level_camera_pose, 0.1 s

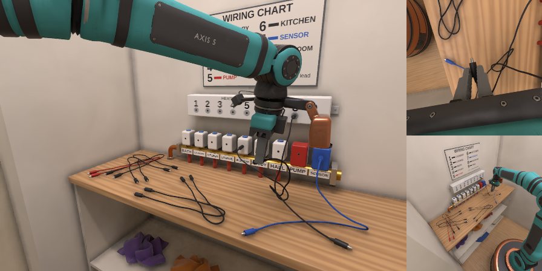R 140 195 530, -7 99 14, 46 -9 88, 11. Camera 366, -1 25 97, 100 2 0
R535549382493599514546491588011

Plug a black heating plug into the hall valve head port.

R539550392494597524585492551000
